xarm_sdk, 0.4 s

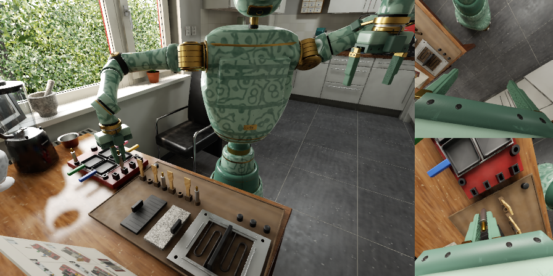R 253 -533 147, 0 1 -100, -63 77 1, 15. L 404 232 454, 0 0 -100, 0 100 0, 110. Base. Camera 925 -272 595, -87 9 -49, 11 99 0
right.set_servo_cartesian([253.4, -532.8, 147.0, 179.4, 0.4, -140.7])
right.set_gripper_position(115)
left.set_servo_cartesian([404.2, 232.4, 453.7, -179.7, 0.1, -180.0])
left.set_gripper_position(850)
base.move(0.0, 0.0, 0.0)

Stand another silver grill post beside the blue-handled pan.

right.set_servo_cartesian([224.4, -611.9, 118.3, 179.9, 0.2, -140.7])
right.set_gripper_position(1)
left.set_servo_cartesian([404.2, 232.2, 453.8, -179.8, 0.1, -180.0])
